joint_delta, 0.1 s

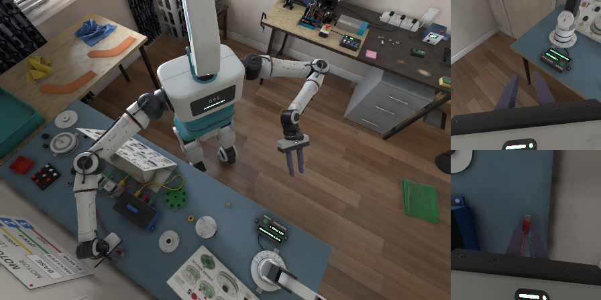R joints 76 71 -96 52 -85 69 -40, 435 -662 44, 3 -7 -100, 36 -93 7, 15. L joints 84 65 -88 129 -137 64 65, 536 218 226, 73 -13 -67, -17 -98 0, 36. Torso joints 379. Base. Camera 636 -221 1100, -36 21 -91, 47 88 1

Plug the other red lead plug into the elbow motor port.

R540543511569478546579485 B500500500
